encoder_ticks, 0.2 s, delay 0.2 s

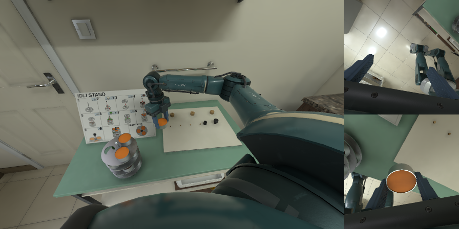R joints 80 45 -83 95 -91 99 35, 455 -231 193, -17 -4 -98, 24 -97 0, 54. L joints 22 135 0 107 138 -100 12, 277 401 502, 0 0 -100, 0 -100 0, 110. Torso joints 420. Base. Head -34 41. Camera 99 -48 596, 62 -42 -66, -56 -83 0
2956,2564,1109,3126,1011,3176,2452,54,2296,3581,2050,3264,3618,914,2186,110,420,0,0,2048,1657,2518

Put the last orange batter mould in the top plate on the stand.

2995,2365,1109,2988,1008,3209,2401,44,2297,3580,2050,3264,3618,914,2186,110,420,0,0,2048,1658,2518
